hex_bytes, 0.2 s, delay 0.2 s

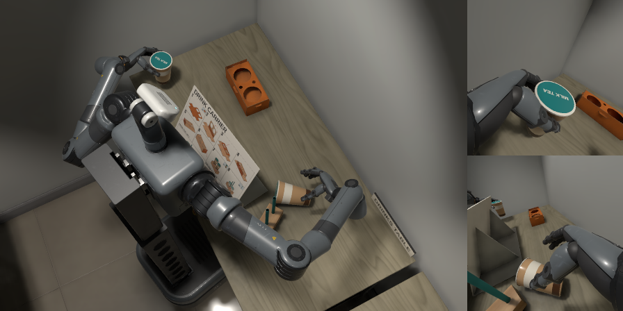R 189 1646 653, -75 66 8, 11 1 99, 82, tips 17 -2 125, 28 97 126, 6 96 126, -17 95 122. L -372 1622 1183, 78 62 -11, -13 0 -99, 74, tips 17 -1 125, 28 -93 126, 6 -89 125, -16 -88 121. Base. Camera 1792, -4 90 43, 100 4 0

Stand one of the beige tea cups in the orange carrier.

80685082689B68B84700080080080080480D7FB8008008007FE8147FF98376C8BC69081C8E862480080080080080080080080080080380F800800800800
